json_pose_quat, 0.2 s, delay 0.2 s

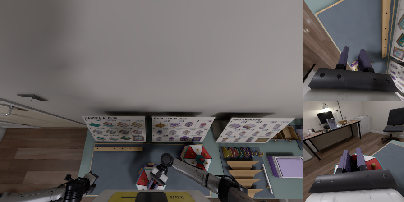R -16 2 227, -82 57 0, 57 82 0, 18. L 21 343 215, 0 0 -100, 86 -51 0, 28. Base. Head 0 69. Camera 216 0 994, 36 0 -93, 0 -100 0
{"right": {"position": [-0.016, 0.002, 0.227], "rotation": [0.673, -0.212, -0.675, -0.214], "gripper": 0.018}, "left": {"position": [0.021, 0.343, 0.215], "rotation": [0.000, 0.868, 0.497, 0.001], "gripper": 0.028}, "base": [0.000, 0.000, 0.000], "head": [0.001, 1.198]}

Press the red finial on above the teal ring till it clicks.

{"right": {"rotation": [0.674, -0.212, -0.675, -0.214], "gripper": 0.036}}
